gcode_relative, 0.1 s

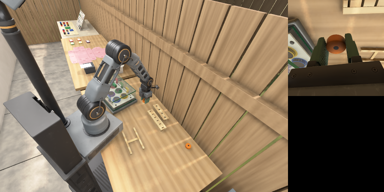R 461 -75 940, 1 -1 -100, -28 -96 1, 37. Base. Camera -200 -493 1691, 62 40 -67, 59 -80 6

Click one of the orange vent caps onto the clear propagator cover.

G91 G1 X-0.6 Y27.4 Z7.1 A0.0 B0.2 C0.1 S0.2
